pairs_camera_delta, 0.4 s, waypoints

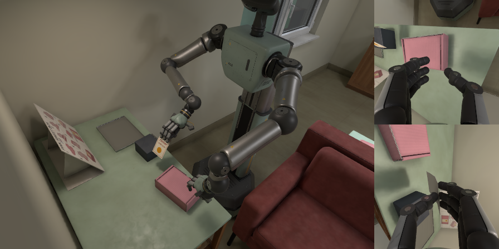R -105 71 1210, -61 79 -9, -35 -37 -86, 0, tips 0 -5 143, 23 11 146, 0 9 145, -23 11 146. L 47 286 1018, -25 38 89, 59 79 -17, 31, tips 0 25 145, 23 -23 146, 0 -23 146, -23 -23 146. Base. Camera 1824, 7 -75 -65

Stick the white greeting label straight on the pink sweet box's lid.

R: position x=+38 y=+68 z=-68 rotation rx=+0.0 ry=-1.7 rz=-1.8 thumb thumb_x=+0 thumb_y=+2 thumb_z=-1 index index_x=+0 index_y=+0 index_z=+0 middle middle_x=+0 middle_y=-5 middle_z=-2 ring ring_x=+0 ring_y=+0 ring_z=+0 | L: position x=+0 y=+0 z=+0 thumb thumb_x=+0 thumb_y=+0 thumb_z=+0 index index_x=+0 index_y=+0 index_z=+0 middle middle_x=+0 middle_y=+0 middle_z=+0 ring ring_x=+0 ring_y=+0 ring_z=+0 | base forward=+0 left=+0 turn_left=+0.0
